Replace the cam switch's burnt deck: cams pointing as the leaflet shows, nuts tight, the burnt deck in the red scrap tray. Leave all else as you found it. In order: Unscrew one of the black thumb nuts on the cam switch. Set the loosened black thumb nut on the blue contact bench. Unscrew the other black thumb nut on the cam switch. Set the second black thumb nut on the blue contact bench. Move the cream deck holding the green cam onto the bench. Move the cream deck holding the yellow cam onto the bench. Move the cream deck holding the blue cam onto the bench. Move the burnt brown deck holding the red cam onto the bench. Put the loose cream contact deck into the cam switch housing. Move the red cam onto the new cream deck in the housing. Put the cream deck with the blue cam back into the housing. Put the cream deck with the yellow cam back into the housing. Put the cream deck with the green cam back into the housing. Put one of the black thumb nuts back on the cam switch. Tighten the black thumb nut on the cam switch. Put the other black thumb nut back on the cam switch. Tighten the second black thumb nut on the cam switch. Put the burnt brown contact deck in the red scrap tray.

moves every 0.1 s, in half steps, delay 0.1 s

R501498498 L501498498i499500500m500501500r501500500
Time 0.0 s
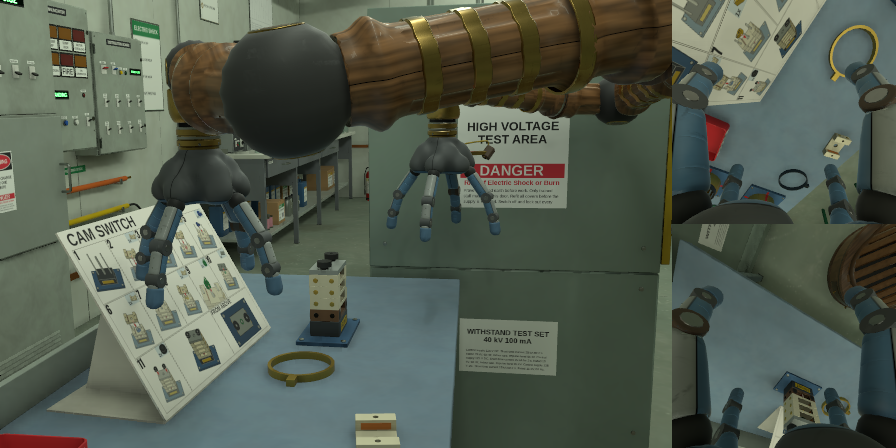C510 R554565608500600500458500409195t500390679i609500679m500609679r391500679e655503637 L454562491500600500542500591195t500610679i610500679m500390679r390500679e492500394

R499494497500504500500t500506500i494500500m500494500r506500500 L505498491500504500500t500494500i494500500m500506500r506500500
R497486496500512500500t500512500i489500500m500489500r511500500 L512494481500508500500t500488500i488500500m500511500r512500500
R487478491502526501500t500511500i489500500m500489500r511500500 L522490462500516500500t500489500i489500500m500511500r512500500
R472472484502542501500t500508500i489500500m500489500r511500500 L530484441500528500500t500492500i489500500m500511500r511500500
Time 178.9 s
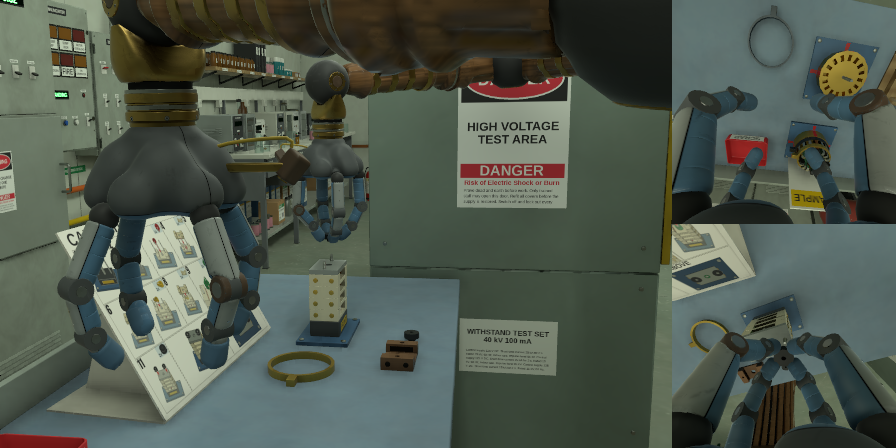C510 R497564582500600500597500526021t500480678i519500678m500521677r479500678e593483623 L464551399500600500568500427099t500559679i560500679m500441679r441500679e538490325

R504506502t500509495i488501494m500489494r511501494
R503514504
R503522504
R504524502
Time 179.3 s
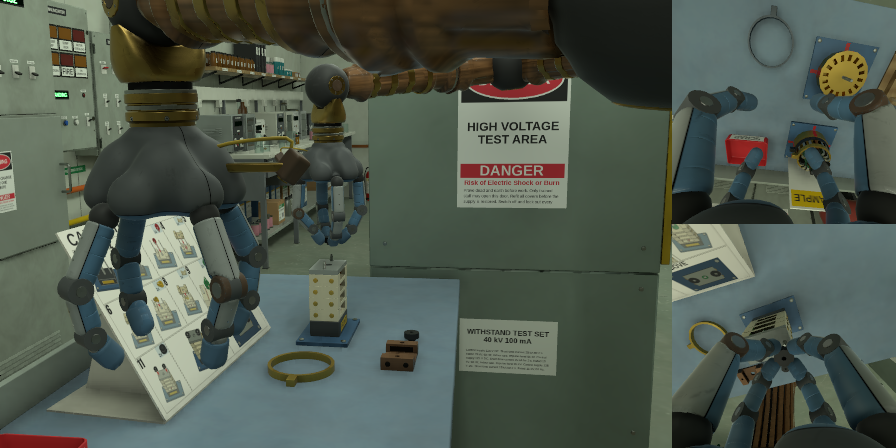C510 R497566582500600500597500526021t500481677i519500678m500521678r479500677e593484623 L464551399500600500568500427099t500559679i560500679m500441679r441500679e538490325

R504522502
R502518501
R502512501e494506495
R504508500e491498495
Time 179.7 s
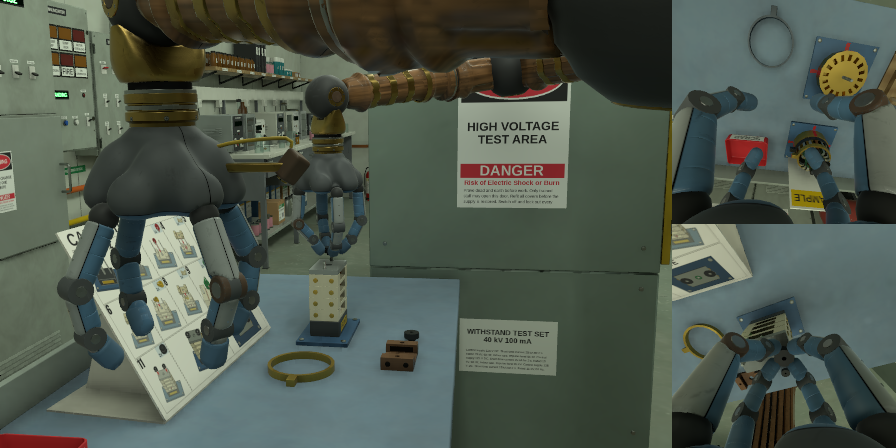C510 R497571582500600500597500526021t500481677i519500678m500521678r479500677e593487623 L464551399500600500568500427099t500559679i560500679m500441679r441500679e538490325

R504504500e495500497
hold
R502496501
hold
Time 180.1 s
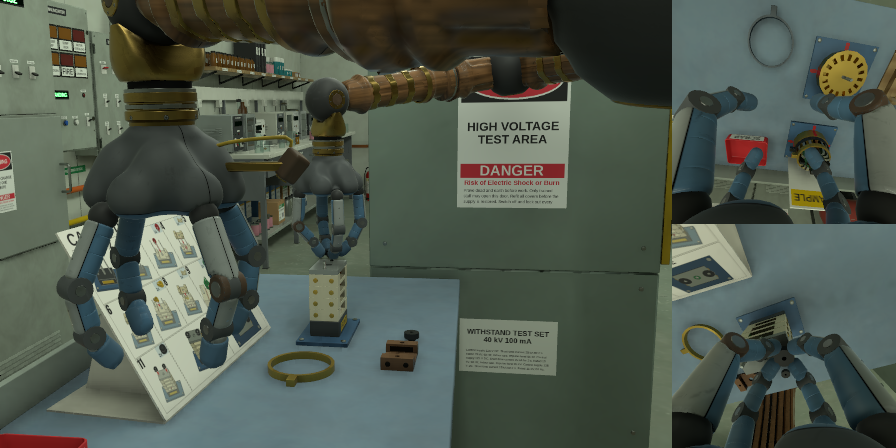C510 R497571582500600500597500526021t500481677i519500678m500521678r479500677e593487623 L464551399500600500568500427099t500559679i560500679m500441679r441500679e538490325

hold
hold
R503504499500502500500t500511494i483500490m499484491r515500492
R504508500500506500500t500512494i482500490m499483491r516500491
R504506497500514500500m499482491
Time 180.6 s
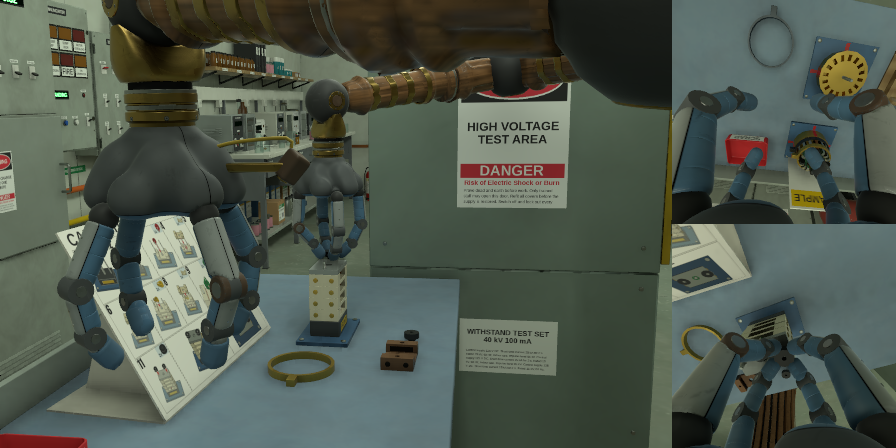C510 R497572582500600500597500525020t500481677i519500678m500521677r479500677e593487623 L464551399500600500568500427099t500559679i560500679m500441679r441500679e538490325

R504502497500526500500
R504502497500554500500
R504502497500580500500e497510496
R504502497499592502500e495504497
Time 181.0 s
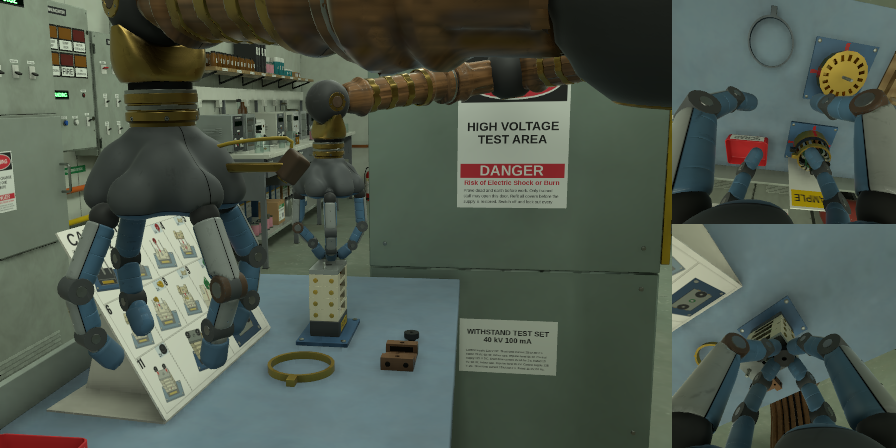C510 R497572582500600500600500494020t500481677i519500678m500521678r479501677e593488623 L464551399500600500568500427099t500559679i560500679m500441679r441500679e538490325

R504502497499596502500
R504502497500596500500
R501502498498594499500e494510495
R501502498497594501500t499512493i482502490
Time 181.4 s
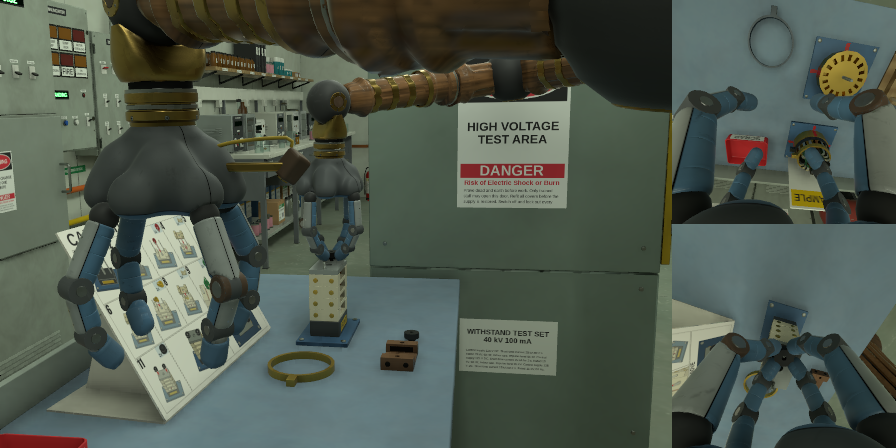C510 R497572582500600501572500430020t500481678i519500678m500521678r479500677e593490623 L464551399500600500568500427099t500559679i560500679m500441679r441500679e538490325

R502502496499594502500e497512496
R502502496500594500500
R501502498500594500500e496512495
R501502498500594500500
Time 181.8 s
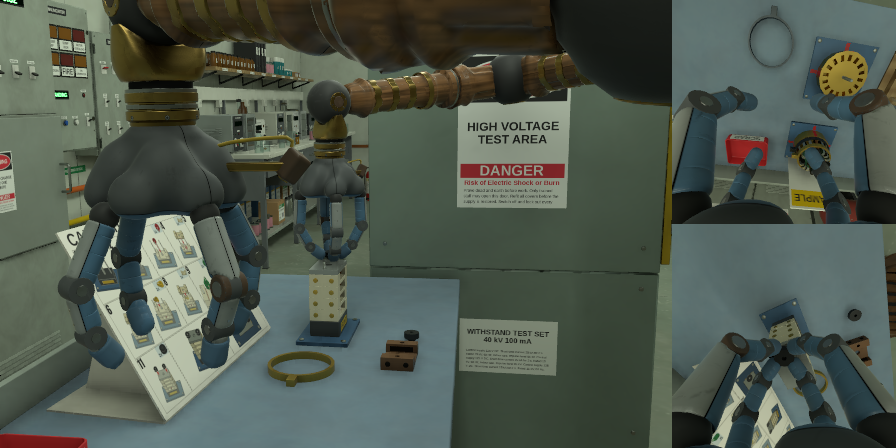C510 R497573582500600500509500400020t500481678i519500678m500521678r479500677e593491623 L464551399500600500568500427099t500559679i560500679m500441679r441500679e538490325

R499502497499594502500e497514496
R499502497499596502500e498528495
R501502498499596502500
R500502500500594500500e496524494
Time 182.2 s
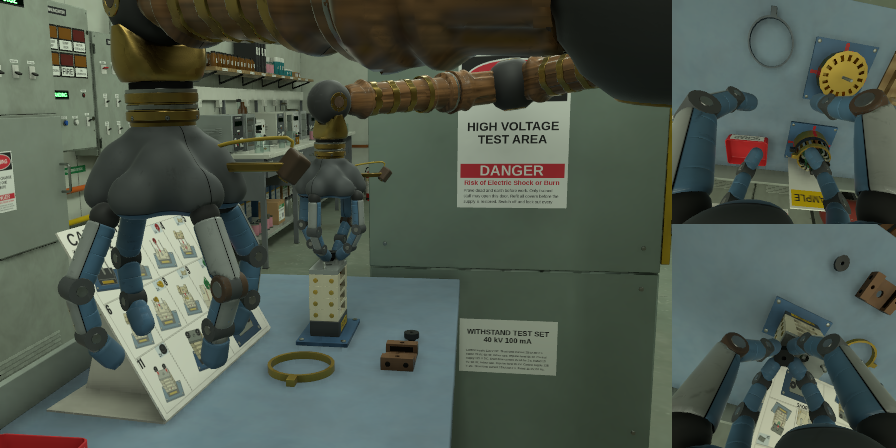C510 R498573582500600500441500419020t500481678i519500678m500520678r479500677e594494622 L464551399500600500568500427099t500559679i560500679m500441679r441500679e538490325

R498502499500594500500r515500493
R498502499499594502500e496512495
R500502500499594502500
R500502500500594500500
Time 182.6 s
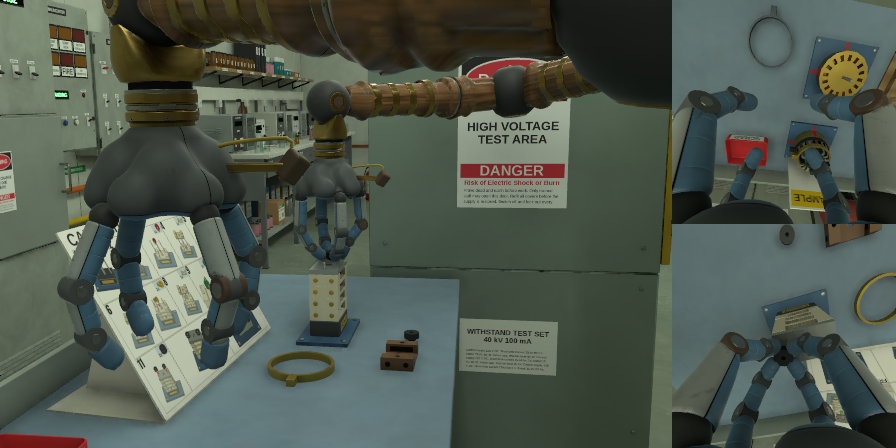C510 R497572582500600500403500477020t500480678i519500678m500520678r479499678e594498622 L464551399500600500568500427099t500559679i560500679m500441679r441500679e538490325

R500502500500596500500e496518494
R500502500499596502500
R502502501499594502500e498518495
R502502501500594500500
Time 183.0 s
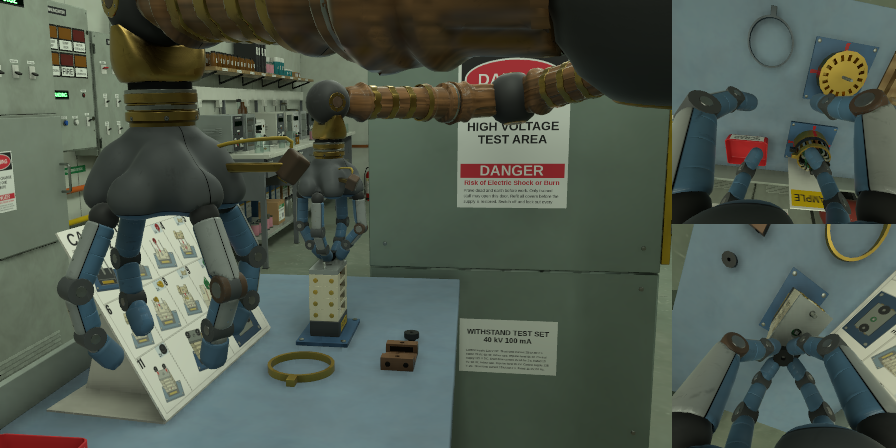C510 R497573582500600500411500546020t500481678i519500677m499520678r479499678e594502621 L464551399500600500568500427099t500559679i560500679m500441679r441500679e538490325

R502502501500594500500e496518494
R502502501499594502500
R502502501499596502500t499513493m500484491r516501491e497524492
R502502501500598500500
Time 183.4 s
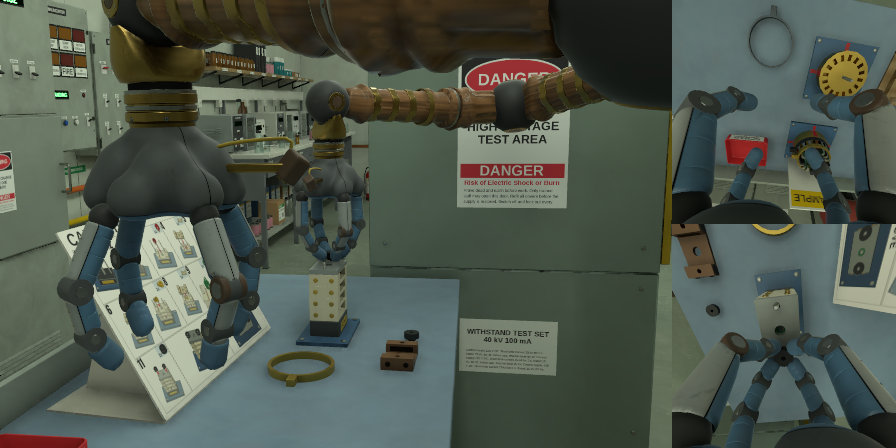C510 R497573582500600500463500593020t500481678i519500677m499520678r479500678e594505621 L464551399500600500568500427099t500559679i560500679m500441679r441500679e538490325

R502502501500598500500e496520491
R502502501500598500500
R504502502500600500500e497522492
R504500500500600500500t499512493m500482490
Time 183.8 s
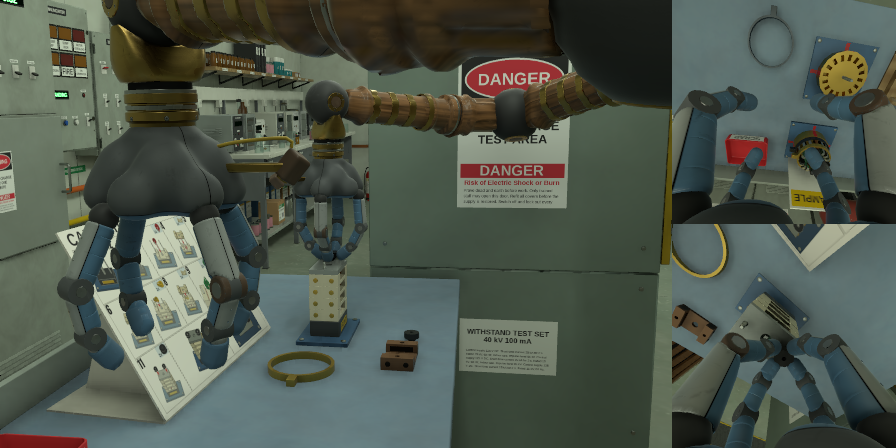C510 R497573582500600500535500594020t500481677i519501677m499521678r479500678e594510619 L464551399500600500568500427099t500559679i560500679m500441679r441500679e538490325

R504502500500590500500
R504502500502554501500
hold
R503500499500502500500
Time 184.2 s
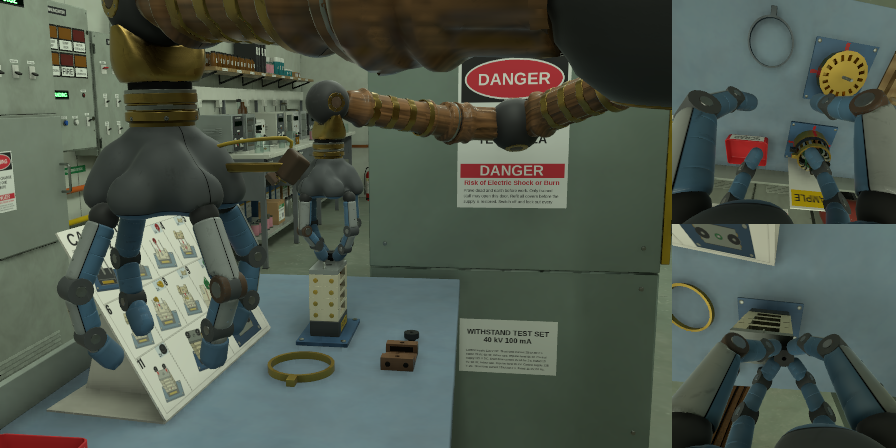C510 R497573582500600500577500564020t500481677i519500678m500521678r479500677e595515618 L464551399500600500568500427099t500559679i560500679m500441679r441500679e538490325

hold
Rt499509495i487500493m499487493r511500494
Rt500503498i496500498m500496498r503500498e496492500
R504500500500494500500t500499500i501500500m500501500r499500500
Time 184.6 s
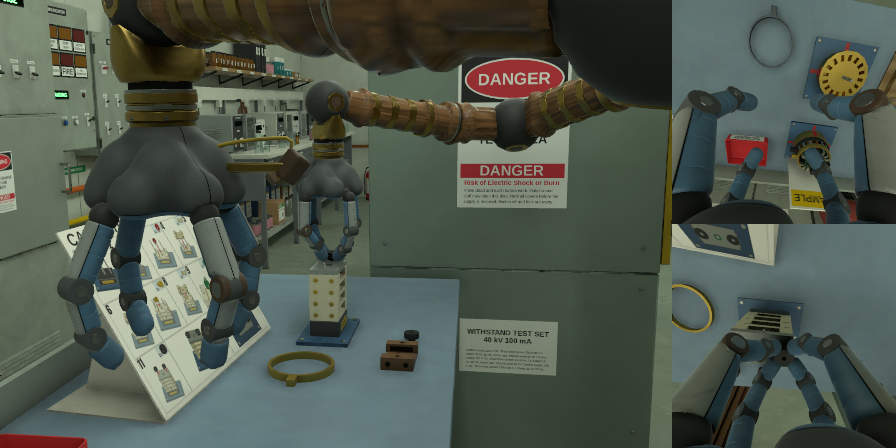C510 R497573582500600500577500563021t500481677i519500678m500521678r479501677e595515618 L464551399500600500568500427099t500559679i560500679m500441679r441500679e538490325

R504500500500480500500t500499500i501500500m500501500r499500500
R504498500500464500500t500498500i501500500m500502500r498500500
R503498499500436500500t500498500i502500500m500502500r498500500
R502498501497414501500t500494500i506499500m500505500r495500500e495478504
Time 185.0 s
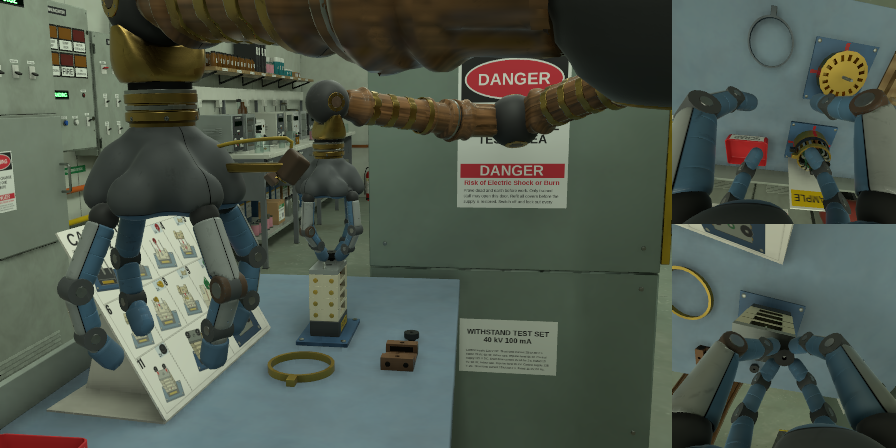C510 R497572582500600501562499578026t500479678i522501678m499524678r477500678e594513618 L464551399500600500568500427099t500559679i560500679m500441679r441500679e538490325

R502498501497404501500t500494501i507499500m501505500r496500501
R504498502500404500500m501504500e495476504
R504498500500404500500t500498501m500502501r498500501
R504496502500402500500t500499500e494476504
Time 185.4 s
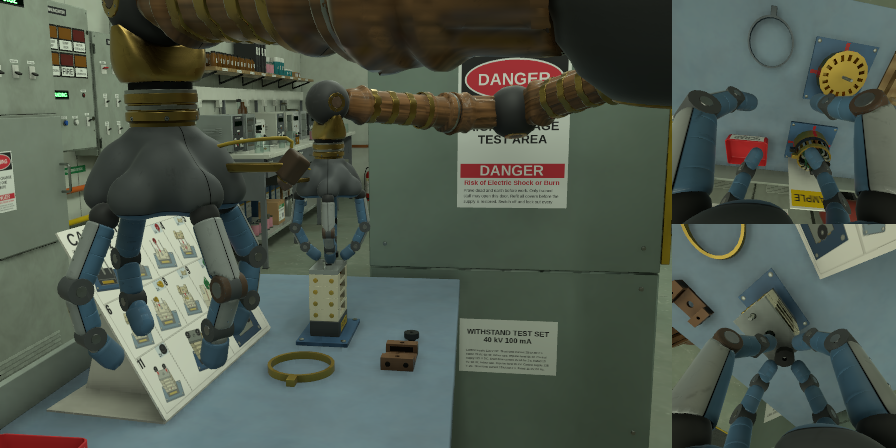C510 R497573582500600500495500600037t500473679i528500678m500529678r473500678e594508620 L464551399500600500568500427099t500559679i560500679m500441679r441500679e538490325

R504498502500402500500t500499500
R501498503500404500500e495480502
R502498501498404499500r499500500
R502498501498404499500e496484500
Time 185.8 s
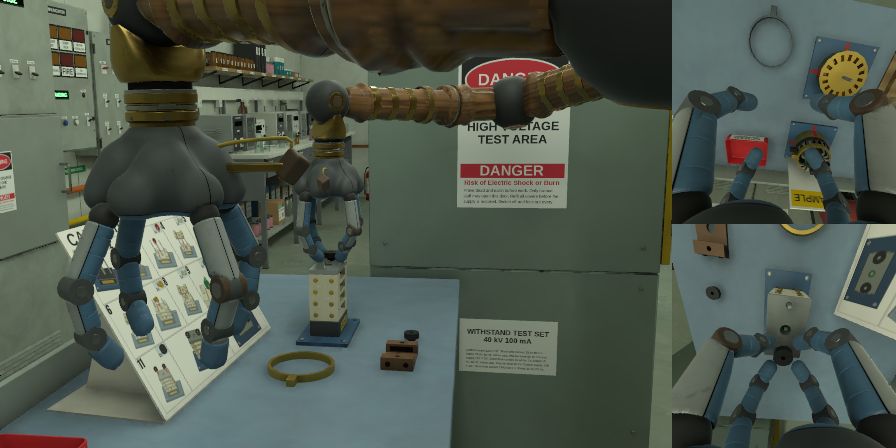C510 R497572582500600501429500570038t500472679i529500678m500529679r472500679e594504621 L464551399500600500568500427099t500559679i560500679m500441679r441500679e538490325

R504500502499404502500
R504498502499406502500e493482501
R504498500500406500500
R503498499500406500500
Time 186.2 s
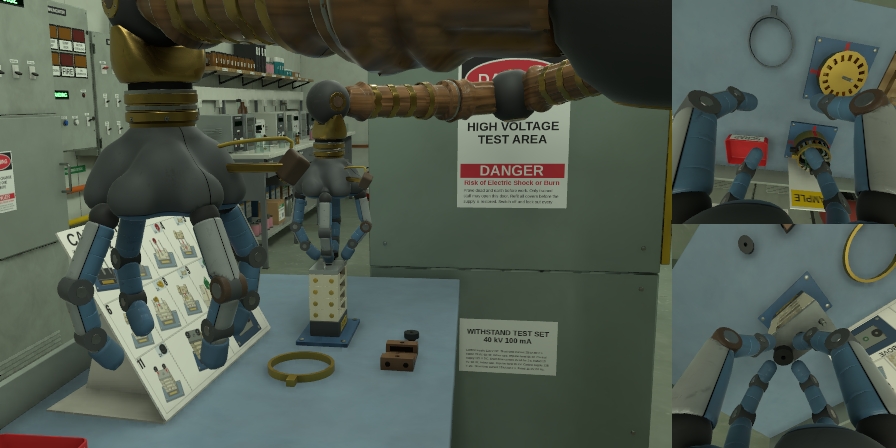C510 R497572582500600500400500505038t500471679i529500678m500529679r471500679e594500622 L464551399500600500568500427099t500559679i560500679m500441679r441500679e538490325

R502500501500408500500e490484497
R502500501500408500500
R502498501500408500500
R504498502500408500500e496492498
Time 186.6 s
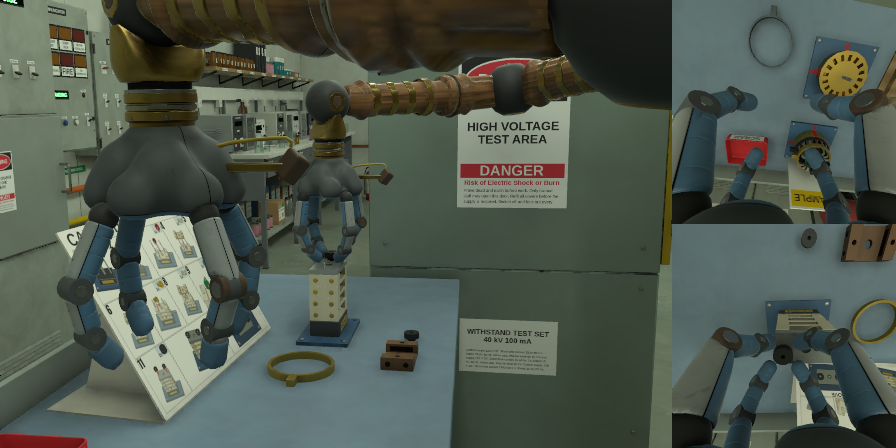C510 R497573582500600500421500439038t500471679i529500678m500529679r471500679e594497622 L464551399500600500568500427099t500559679i560500679m500441679r441500679e538490325

R504498502500408500500
R504498502500408500500e492486498
R503498499500408500500
R503496499499408502500e498492499
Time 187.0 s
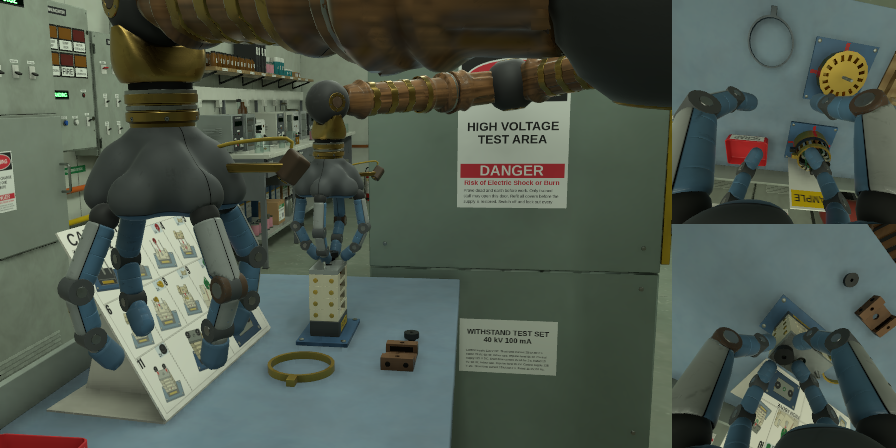C510 R497572582500600500480500402038t500471679i529500678m500529679r471500679e593494622 L464552399500600500568500427099t500559679i560500679m500441679r441500679e538490325

R504498502499408502500
R504500502500408500500e496492498
R504500500500408500500
R502498501500406500500e495492497
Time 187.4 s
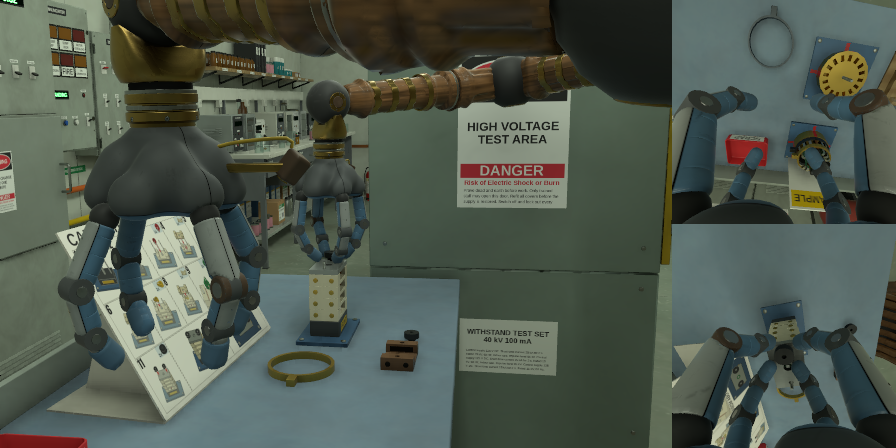C510 R497573582500600500548500412038t500471679i529500678m500529679r471500679e593493622 L464551399500600500568500427099t500559679i560500679m500441679r441500679e538490325

R502498501500406500500
R502498501500408500500e496494498
R504500502499408502500
R504498502499408502500e498494499
